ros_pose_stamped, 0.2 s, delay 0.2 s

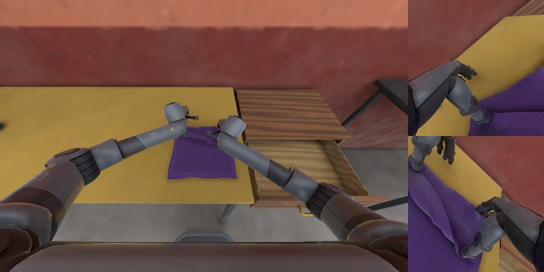R 596 -93 209, 2 -1 -100, 100 2 2, 96, tips 18 -9 122, 29 107 123, 6 107 125, -18 107 121. L 687 104 216, 10 0 -100, -100 -1 -10, 96, tips 17 9 121, 29 -106 123, 6 -107 125, -18 -107 121. Base. Head 0 53. Camera 123 0 822, 61 0 -79, 0 -100 0
right_pose: {position: {x: 0.5960, y: -0.0929, z: 0.2086}, orientation: {x: 0.699, y: 0.715, z: 0.003, w: 0.012}}
right_gripper: {position: 0.0960}
right_thumb: {thumb_x: 0.0178, thumb_y: -0.0087, thumb_z: 0.1220}
right_index: {index_x: 0.0291, index_y: 0.1067, index_z: 0.1232}
right_middle: {middle_x: 0.0056, middle_y: 0.1069, middle_z: 0.1247}
right_ring: {ring_x: -0.0180, ring_y: 0.1072, ring_z: 0.1212}
left_pose: {position: {x: 0.6868, y: 0.1037, z: 0.2164}, orientation: {x: -0.711, y: 0.701, z: -0.036, w: 0.033}}
left_gripper: {position: 0.0960}
left_thumb: {thumb_x: 0.0175, thumb_y: 0.0092, thumb_z: 0.1215}
left_index: {index_x: 0.0291, index_y: -0.1059, index_z: 0.1233}
left_middle: {middle_x: 0.0056, middle_y: -0.1068, middle_z: 0.1246}
left_ring: {ring_x: -0.0180, ring_y: -0.1070, ring_z: 0.1214}
base: {forward: 0.0000, left: 0.0000, turn_left: 0.000}
head: {pan: -0.001, tilt: 0.920}

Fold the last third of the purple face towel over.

right_pose: {position: {x: 0.5960, y: -0.0934, z: 0.2175}, orientation: {x: 0.699, y: 0.715, z: -0.002, w: 0.014}}
right_gripper: {position: 0.0931}
right_thumb: {thumb_x: 0.0168, thumb_y: -0.0047, thumb_z: 0.1230}
right_index: {index_x: 0.0289, index_y: 0.1036, index_z: 0.1240}
right_middle: {middle_x: 0.0056, middle_y: 0.1033, middle_z: 0.1235}
right_ring: {ring_x: -0.0179, ring_y: 0.1048, ring_z: 0.1213}
left_pose: {position: {x: 0.6873, y: 0.1040, z: 0.2272}, orientation: {x: -0.709, y: 0.704, z: -0.033, w: 0.030}}
left_gripper: {position: 0.0927}
left_thumb: {thumb_x: 0.0153, thumb_y: 0.0046, thumb_z: 0.1232}
left_index: {index_x: 0.0289, index_y: -0.1038, index_z: 0.1249}
left_middle: {middle_x: 0.0056, middle_y: -0.1044, middle_z: 0.1246}
left_ring: {ring_x: -0.0178, ring_y: -0.1037, ring_z: 0.1215}
head: {pan: 0.000, tilt: 0.919}
